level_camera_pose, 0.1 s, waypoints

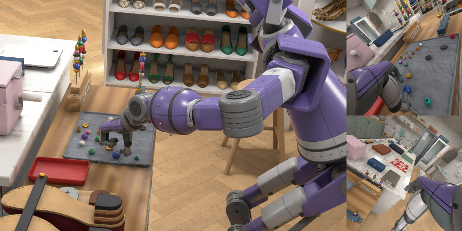R -40 458 1971, 0 100 0, -100 0 7, 96, tips 15 -12 123, 21 106 124, 4 106 125, -13 107 122. L -89 853 1407, -2 100 2, 78 3 -63, 17, tips 17 -24 107, 17 -69 108, 7 -44 74, -10 -40 66. Base. Camera 879, 4 46 89, 100 -9 0
R490615743500600500400500507096t500500500i500500500m500500500r500500500 L478713602498600502578503437017t500500500i500500500m500500500r500500500 B500500500

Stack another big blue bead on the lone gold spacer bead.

L478715602498600502578503437017
